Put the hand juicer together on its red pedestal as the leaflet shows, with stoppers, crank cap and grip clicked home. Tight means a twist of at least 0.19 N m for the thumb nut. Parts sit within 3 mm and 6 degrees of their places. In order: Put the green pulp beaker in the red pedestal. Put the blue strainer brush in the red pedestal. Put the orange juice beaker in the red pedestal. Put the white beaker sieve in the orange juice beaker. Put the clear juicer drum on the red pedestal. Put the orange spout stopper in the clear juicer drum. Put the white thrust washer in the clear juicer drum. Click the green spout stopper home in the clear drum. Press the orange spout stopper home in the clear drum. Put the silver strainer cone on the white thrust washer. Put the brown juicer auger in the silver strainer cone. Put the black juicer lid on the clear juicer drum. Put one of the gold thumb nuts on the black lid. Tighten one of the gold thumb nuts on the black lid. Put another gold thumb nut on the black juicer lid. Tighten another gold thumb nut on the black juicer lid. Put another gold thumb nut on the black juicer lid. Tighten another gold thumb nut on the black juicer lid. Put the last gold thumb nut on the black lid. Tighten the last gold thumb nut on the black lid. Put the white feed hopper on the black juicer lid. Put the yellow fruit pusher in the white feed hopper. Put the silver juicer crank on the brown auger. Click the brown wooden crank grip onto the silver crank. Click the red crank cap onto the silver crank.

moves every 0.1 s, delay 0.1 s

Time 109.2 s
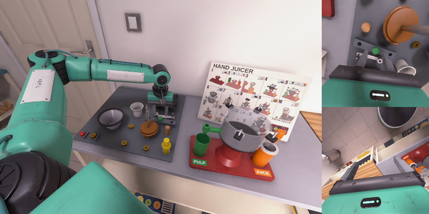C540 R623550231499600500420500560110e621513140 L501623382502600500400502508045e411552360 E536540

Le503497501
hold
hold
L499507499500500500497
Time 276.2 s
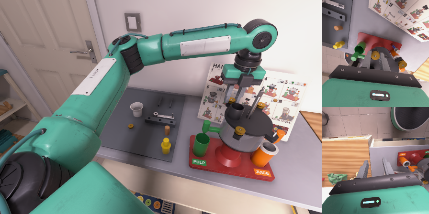C540 R650555268500600499401500512042e646533181 L564580352501600500598499479025e472543365 E536540

L499499500500558500500
L499499500500558500500
L499499500500554500500e503504500
L499499500500533500500
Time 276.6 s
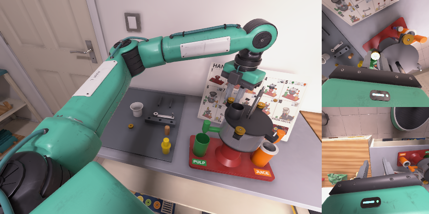C540 R650555268500600499401500512042e646533181 L564579352501600500545499411025e473545365 E536540

L499499500500511500500
hold
hold
L499499500500497499510
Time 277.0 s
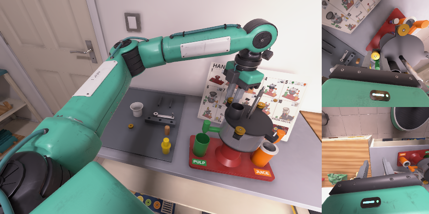C540 R650555268500600499401500512042e646533181 L564579352501600499527499404025e473546365 E536540

L499499500500491499500
L499499499500471500500
L498499499500452500500e502495499
L498499499500444500500
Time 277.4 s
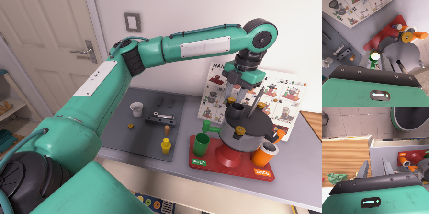C540 R650555268500600499401500512042e646533181 L564579351501600499555499417035e473545365 E536540

L498499500500442500500
L498500500500441500500e500495499
L499499500500441500500
L499499499500443500500e500494499
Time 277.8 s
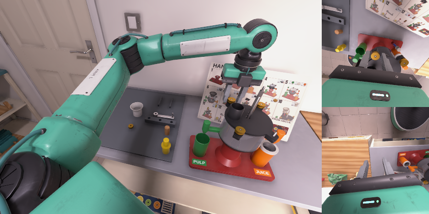C540 R650555268500600499401500512042e646533181 L564579352501600500600499491035e472543365 E536540

L498499499500443500500
L498499500500442500500
L499499500500442499500e500495499
L499499500500443500500
